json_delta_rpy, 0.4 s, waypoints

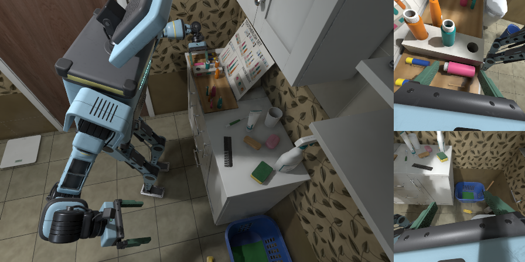R 240 -516 254, 75 26 -61, 47 -86 21, 110. L 298 526 39, 23 -66 -71, -94 -33 0, 91. Base. Camera 416 -622 974, -6 54 -84, 99 13 1

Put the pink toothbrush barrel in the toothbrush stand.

{"right": {"position": {"x": 0.0, "y": 0.0, "z": 0.1}}, "left": {"position": {"x": 2.0, "y": -4.5, "z": -9.5}, "rotation": {"roll": 0.0, "pitch": -0.1, "yaw": 0.3}}, "base": {"forward": -0.1, "left": 0.1, "turn_left": 0.0}}
